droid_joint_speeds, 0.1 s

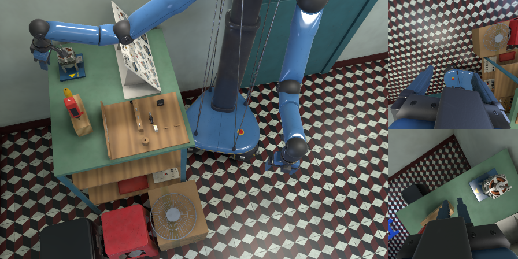R joints 67 51 60 -5 -96 18, 324 -844 252, 2 -28 -96, -100 -7 0, 22. L joints 2 28 81 0 -109 -2, 594 231 130, 0 0 -100, 0 -100 0, 94. Torso joints 742. Base. Camera 1103 -108 1356, -46 -3 -89, -15 99 4

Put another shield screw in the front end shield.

[-0.36, -0.06, 0.35, -0.06, -0.30, 0.32, 0.77, 0.00, 0.00, 0.01, 0.00, 0.00, 0.00, 0.00, 0.000, 0.000, 0.000, 0.00]
